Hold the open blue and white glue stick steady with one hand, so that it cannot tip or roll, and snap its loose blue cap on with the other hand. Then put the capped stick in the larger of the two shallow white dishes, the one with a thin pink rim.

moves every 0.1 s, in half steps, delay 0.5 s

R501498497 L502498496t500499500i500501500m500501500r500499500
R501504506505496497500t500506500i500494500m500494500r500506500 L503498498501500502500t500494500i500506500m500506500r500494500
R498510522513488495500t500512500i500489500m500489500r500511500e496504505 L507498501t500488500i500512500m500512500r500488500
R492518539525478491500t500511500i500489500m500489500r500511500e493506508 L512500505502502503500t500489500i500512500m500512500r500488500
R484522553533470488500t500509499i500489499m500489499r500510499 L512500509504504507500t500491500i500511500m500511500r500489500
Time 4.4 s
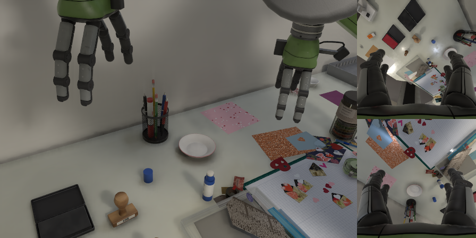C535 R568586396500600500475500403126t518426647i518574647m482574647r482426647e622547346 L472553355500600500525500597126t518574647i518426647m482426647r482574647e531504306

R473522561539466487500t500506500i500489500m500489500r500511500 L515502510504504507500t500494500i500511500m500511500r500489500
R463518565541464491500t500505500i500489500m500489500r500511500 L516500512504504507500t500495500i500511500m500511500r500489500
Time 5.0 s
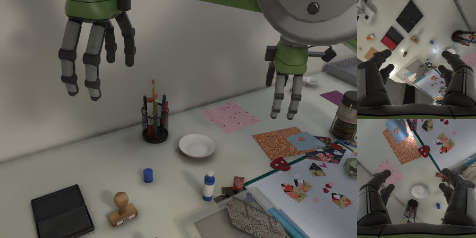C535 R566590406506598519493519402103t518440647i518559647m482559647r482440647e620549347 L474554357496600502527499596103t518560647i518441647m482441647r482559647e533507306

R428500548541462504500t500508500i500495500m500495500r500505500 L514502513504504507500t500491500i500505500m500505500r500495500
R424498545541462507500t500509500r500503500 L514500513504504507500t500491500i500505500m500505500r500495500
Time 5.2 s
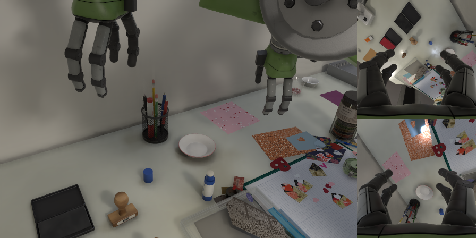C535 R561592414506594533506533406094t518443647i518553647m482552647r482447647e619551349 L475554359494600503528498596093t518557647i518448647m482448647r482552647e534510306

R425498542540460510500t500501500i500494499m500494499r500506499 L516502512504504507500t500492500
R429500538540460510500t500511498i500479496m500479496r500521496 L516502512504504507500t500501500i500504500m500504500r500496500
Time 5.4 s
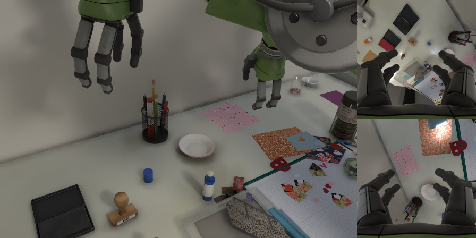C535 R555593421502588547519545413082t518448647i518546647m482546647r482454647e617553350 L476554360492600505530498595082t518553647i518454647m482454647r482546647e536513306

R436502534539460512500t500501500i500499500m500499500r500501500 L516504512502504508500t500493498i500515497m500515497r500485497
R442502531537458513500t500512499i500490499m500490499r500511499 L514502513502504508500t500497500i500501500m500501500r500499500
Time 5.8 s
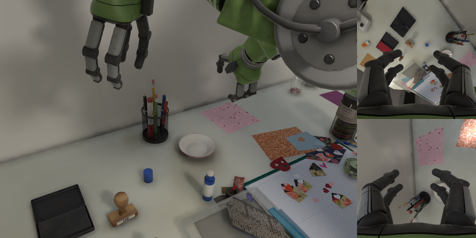C535 R539593432485572568539567437066t518458647i518540647m482540647r482460647e615557351 L479555363487599508533497594063t518541647i518462647m482462647r482538647e539517307

R478512515532458516500 L513504511504504507500
R491512508529460515500 L512504509504504507500
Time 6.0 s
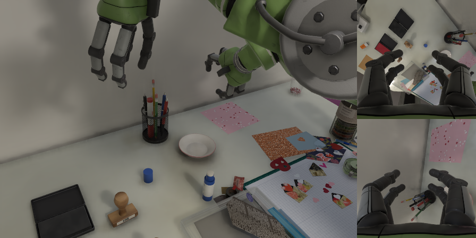C535 R531593436474562574544576453052t518462646i518530645m482530645r482470645e615558351 L480555365485598509534497594060t518541647i518464647m482464647r482536647e541519307

R500510504527466515500r500498500e501476502 L509504508503504505500e504508500
R507506501520476511500e488446511 L508504507500502504500e503506501
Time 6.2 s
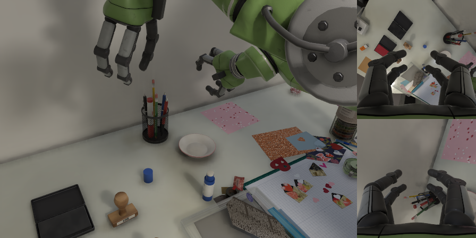C535 R525593440460551576547583470049t518465646i518530646m482530646r482470646e615559351 L481556367482598510535497593050t518536646i518470646m482470646r482530646e542520307

R511494496514484508500e482428517 L506500503i500499500m500499500r500501500e502504503
R509492492510488506500e486442515 L505502502501500502500e503504501
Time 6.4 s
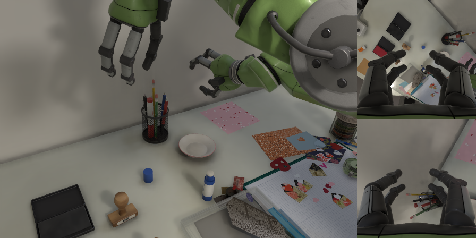C535 R521594442447539575546588487059t518462647i518537647m482537647r482464647e617560350 L483557368480597511536497593050t518535646i518469646m482469646r482531646e544522307

R507492492510488506500e487464514 L504500500502502503500e502502499
R505496493510486506500 L504500500
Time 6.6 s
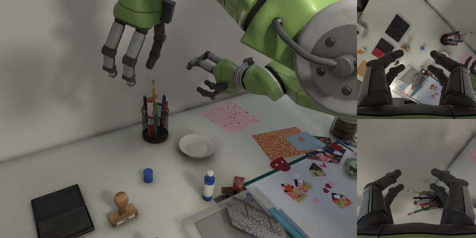C535 R520596443435529570542591502062t518461647i518539647m482539647r482462647e618561349 L483557370478597513538496593055t518536647i518465647m482465647r482535647e545524307

R505498493510486506500 L505502502
R506494485514480508500 L507504505502502503500
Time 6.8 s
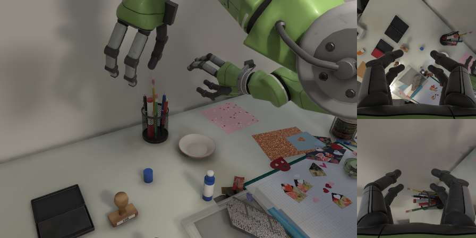C535 R520596443429522567539592510062t518461647i518539647m482539647r482461647e617556350 L484557371477596513538497592055t518536647i518465647m482465647r482535647e546524308

R508486473523468512500 L509506508503502505500
R509478458528460514500 L510510510504504507500
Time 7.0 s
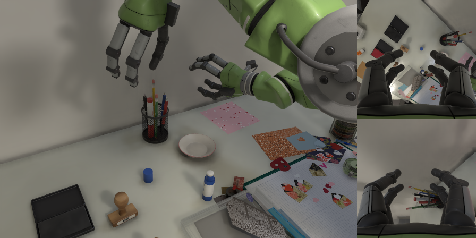C535 R521595442426519565537592515062t518461647i518539647m482539647r482461647e615549352 L484558371476596513539497592056t518536647i518464646m482464646r482536646e546525308

R505472449531456514500 L510510510502504508500
R501468442531456514500 L510510510502504508500
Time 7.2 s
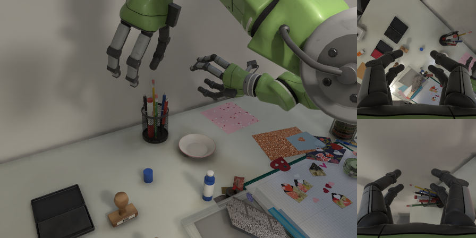C535 R521595442422515561534592520062t518461647i518539647m482539647r482461647e615547353 L485558371475596514539497592056t518536647i518464646m482464646r482536646e547525308

R499466438533456514500 L510510510504502507500
R498466436532456512500 L509512511504504507500
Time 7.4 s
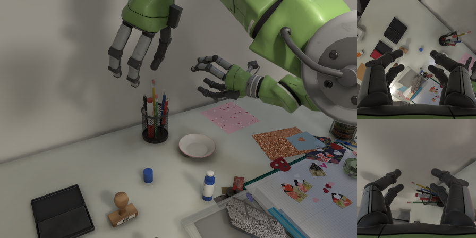C535 R521594440417509556529591528062t518461647i518539647m482539647r482461647e614547354 L485559372474596515540497592056t518536647i518464646m482464646r482536646e547526308

R498464436534456511500 L508514509502504508500
R499468434534456511500 L508516509502504508500
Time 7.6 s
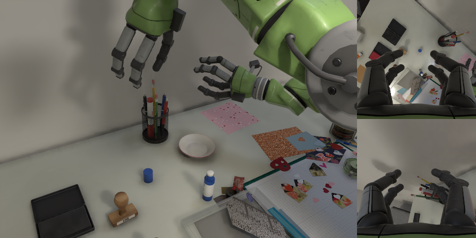C535 R522592435410500543520589541062t518461647i518539647m482539647r482461647e614547355 L486560374472595516541497591056t518536647i518464646m482464646r482536646e549527308

R499472434535458510500 L507516508502504508500
R503474436535458510500 L505514509504504507500
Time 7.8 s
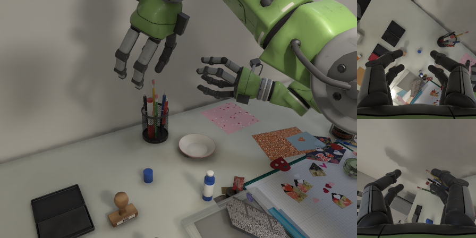C535 R522588429404491528508584553062t518461647i518539647m482539647r482461647e614548356 L487561375470594517542497591056t518536647i518464646m482464646r482536646e550529308

R504476438535456510500 L505516509504502507500
R507482439535456510500e482494538 L506518506502502508500
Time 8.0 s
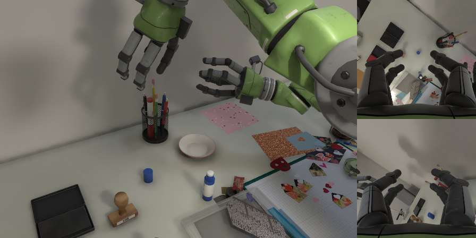C535 R521585422402486512496578563062t518461647i518539647m482539647r482461647e613549358 L487562377468593519544497590056t518536647i518464646m482464646r482536646e552530307

R509488442537458509500e481492536 L506520506502504508500
R511492446536458507500e479490535 L501520506503504510500
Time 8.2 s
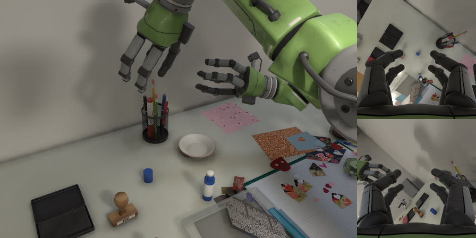C535 R521582414402482495484569570062t518461647i518539647m482539647r482461647e613550360 L488564378465592519545498589056t518536647i518464646m482464646r482536646e553531307

R513496449538458506500 L501522506502504508500
R516498454538458506500 L500520504503502505500
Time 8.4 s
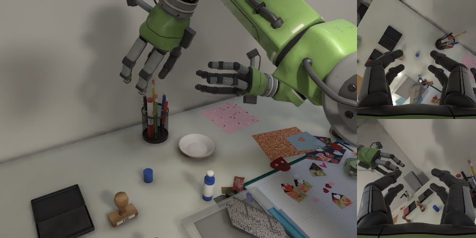C535 R522580407404481478471559575062t518461647i518539647m482539647r482461647e612550362 L488566379463591521546498589056t518536647i518464646m482464646r482536646e554533307

R518504458538458506500e474482535 L500520504503502505500
R518508467538458506500e472478536 L499522503
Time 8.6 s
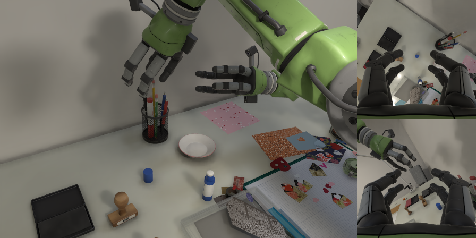C535 R522578401409482462458549576062t518461647i518539647m482539647r482461647e610549365 L489568380461590522547499588056t518536647i518464646m482464646r482536646e556534306

R519510473539460508500 L499522503
R519512480536462507500 L498522501
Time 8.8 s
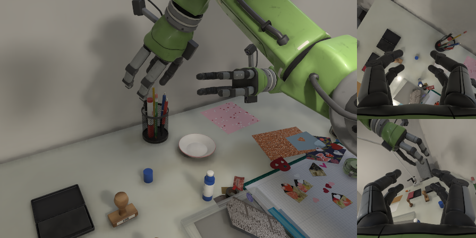C535 R524578395416486447446538575062t518461647i518539647m482539647r482461647e608549368 L488571381459588523548500588056t518536647i518464646m482464646r482536646e557536306

R515510487532468505500 L498516501
R511508491525474504500 L499512498
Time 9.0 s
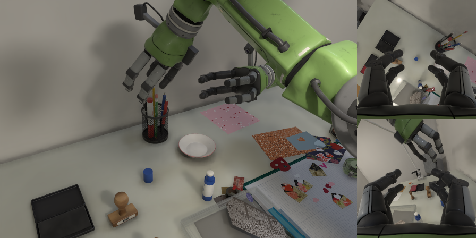C535 R526579390425493434435527571062t518461647i518539647m482539647r482461647e606548371 L488573382458587524549500587056t518536647i518464646m482464646r482536646e557537305

R510508494518482504500 L499506498
R507504496513488502500 L501504497
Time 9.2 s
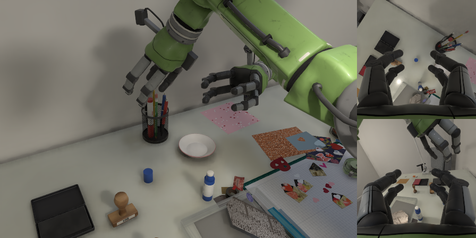C535 R528581387436501424425517564062t518461647i518539647m482539647r482461647e604545374 L488575383457587524549500587056t518536647i518464646m482464646r482536646e558537305

hold
hold
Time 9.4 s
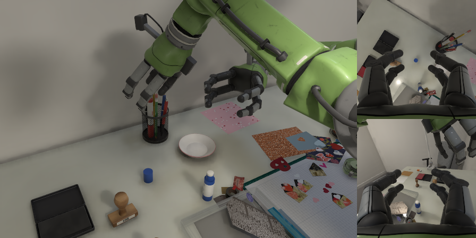C535 R530583385446510417417507555062t518461647i518539647m482539647r482461647e602544376 L488578383457587524549500587056t518536647i518464646m482464646r482536646e558537305

hold
hold
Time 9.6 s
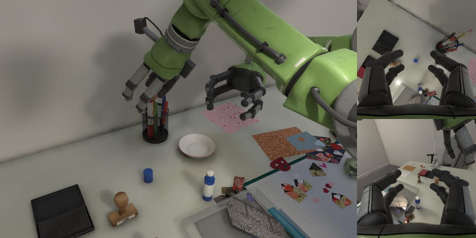C535 R532584384453516413412502548062t518461647i518539647m482539647r482461647e600543378 L487579383457587524549500587056t518536647i518464646m482464646r482536646e558537305

hold
R502496496 L502496496
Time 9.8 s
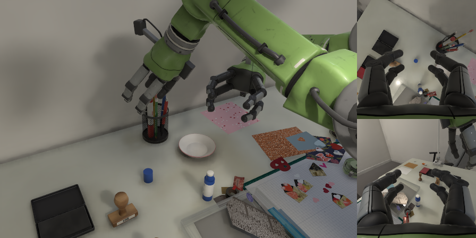C535 R532585384455519413411500545062t518461647i518539647m482539647r482461647e599542379 L487580384457587525549500587056t518536647i518464646m482464646r482536646e558537305

R503496494
hold
R502498496 L502496496
hold
L502498496
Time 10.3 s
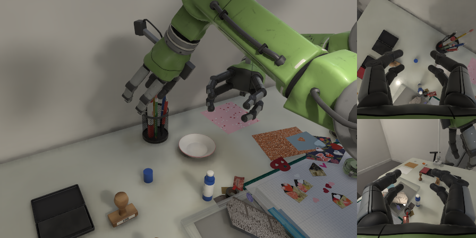C535 R532585384456519413411500545062t518461647i518539647m482539647r482461647e599542379 L487580384457587525549500587056t518536647i518464646m482464646r482536646e558537305

R501502497 L501502497
R501510497e498512504 L501512497e498510501
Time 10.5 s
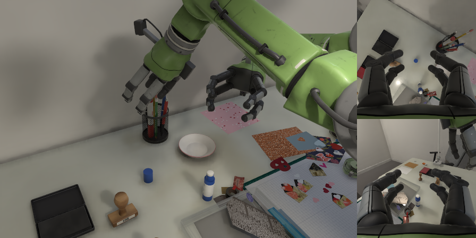C535 R532584384456519413411500545062t518461647i518539647m482539647r482461647e599542379 L487580383457587525549500587056t518536647i518464646m482464646r482536646e558538305

R502522496e499526503 L502524496e498524501
R502536496e499538503 L502536496e498536501
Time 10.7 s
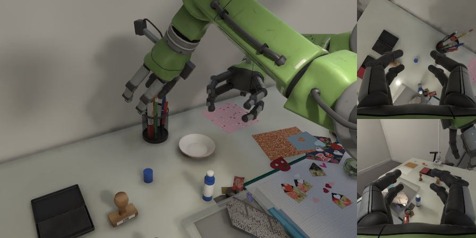C535 R532584384456519413411500545062t518461647i518539647m482539647r482461647e599542378 L487579383457587525549500587056t518536647i518464646m482464646r482536646e558538305

R502546499e498544504 L501544497e498540501
R502552499e497548506 L501552497e498542501
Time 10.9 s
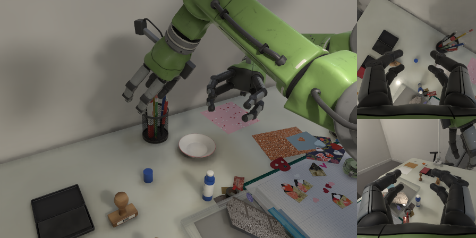C535 R532584384456519413411500545062t518461647i518539647m482539647r482461647e599542379 L487579383457587525549500587056t518536647i518464646m482464646r482536646e558538305

R501546497e498544504 L501546497e498542501
R501544497e498544504 L503544498e498542501
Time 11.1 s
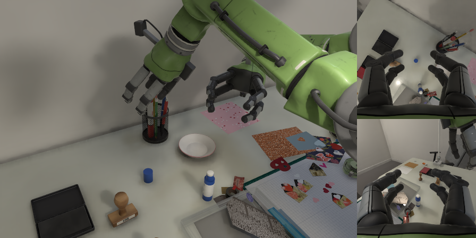C535 R532585384456519413411500545062t518461647i518539647m482539647r482461647e599543379 L487580383457587525549500587056t518536647i518464646m482464646r482536646e558538305

R501542497e499544503 L502542496e498542501
R503538498e498544501 L502540496e498540501
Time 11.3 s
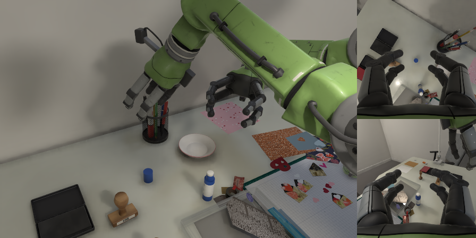C535 R532589384456519413411500545062t518461647i518539647m482539647r482461647e599547379 L487584383457587525549500587056t518536647i518464646m482464646r482536646e558542304

R503538498e498542501 L501538497e498540501
R501540497e499542503 L502540499e499540503
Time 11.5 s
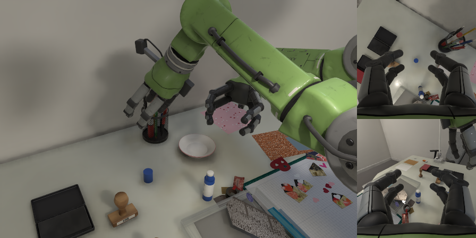C535 R532595384456519412411500545062t518461647i518539647m482539647r482461647e599552379 L487590383457587525549500587056t518536647i518464646m482464646r482536646e558547304

R501540497e498542504 L502540499e499540503
R501542497e498544504 L501542497e498540501
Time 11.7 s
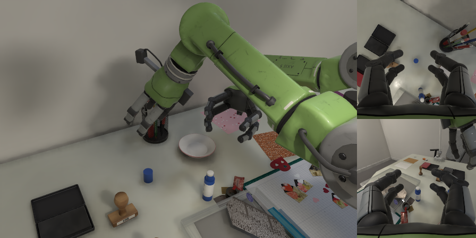C535 R532600384456519412411500545062t518461647i518539647m482539647r482461647e599556379 L487595383457587525549500587056t518536647i518464646m482464646r482536646e558552304

R502540499e499544503 L502540496e498540501
R501538497e499542503 L502538496e498540501
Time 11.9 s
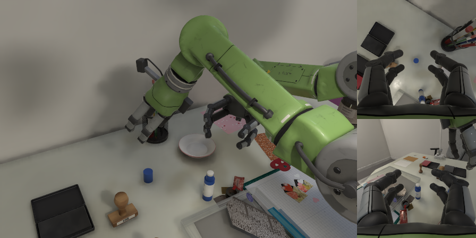C535 R532604384456519412411500545062t518461647i518539647m482539647r482461647e599561379 L487599383457587525549500587056t518536647i518464646m482464646r482536646e558556304

R502538496e498540501 L501536497e499540503
R502540496e498542501 L501540497e498542501
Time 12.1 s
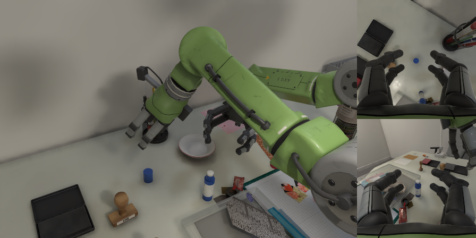C535 R532609384455519413411500545062t518461647i518539647m482539647r482461647e599565379 L487604383457587525549500587056t518536647i518464646m482464646r482536646e558561304

R502534499e498542501 L501534497e499540503
R502524499e500534500 L502524499e498534504
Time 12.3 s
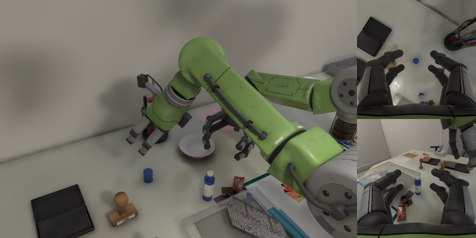C535 R532613384456519412411500545062t518461647i518539647m482539647r482461647e599570379 L487608383457587525549500587056t518536647i518464646m482464646r482536646e558565304

R501512497e500518500 L502510499
hold
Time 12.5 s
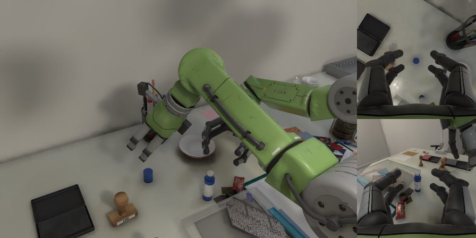C535 R532618384456519413411500545062t518461647i518539647m482539647r482461647e599574379 L487613383457587525549500587056t518536647i518464646m482464646r482536646e558570304

hold
L502500496
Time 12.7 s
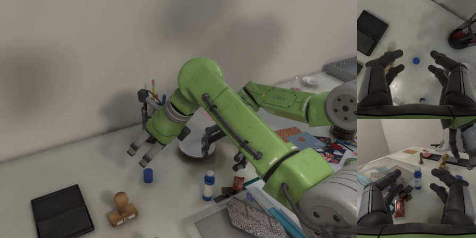C535 R532622383456519413411500545062t518461647i518539647m482539647r482461647e599579379 L487617383457587525549500587056t518536647i518464646m482464646r482536646e558574304

hold
Rt500501500i500499500m500499500r500501500 Lt500498500i500501500m500501500r500499500
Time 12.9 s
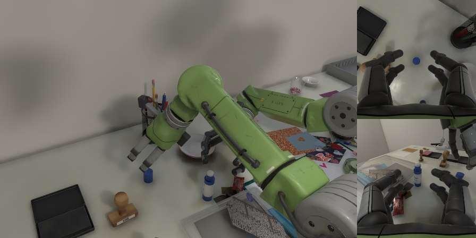C535 R532625384456519413411500545062t518461647i518539647m482539647r482461647e599582379 L487620383457587525549500587056t518536647i518464646m482464646r482536646e558578305

R498504492t500507500i500493500m500493500r500507500 L497506499t500494500i500505500m500505500r500495500
R492512482t500512500i500488500m500488500r500512500 L494516501
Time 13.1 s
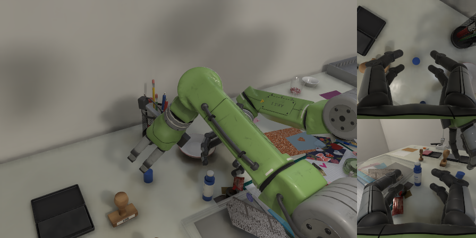C535 R532626384455519413411500545062t518461647i518539647m482539647r482461647e599583378 L487620383457587525549500587056t518536647i518464646m482464646r482536646e558579305

R484520468t500512500i500488500m500488500r500512500 L490530503t500494500i500505500m500505500r500495500
R478524457t500506498i500492498m500492498r500508498 L489540504t500495500i500505500m500505500r500495500
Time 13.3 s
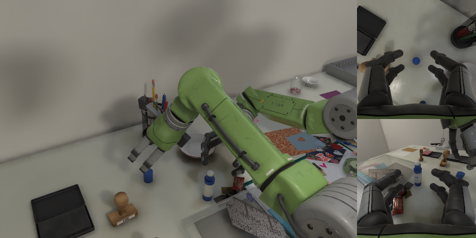C535 R532626384456519413411500545062t518461647i518539647m482539647r482461647e599583379 L487621383457587525549500587056t518536647i518464646m482464646r482536646e558579305

R477522456t500501500i500499500m500499500r500501500 L490544503i500505500m500505500r500495500
R480516461t500504499i500494499m500494499r500506499 L494538501t500494498i500508498m500508498r500492498
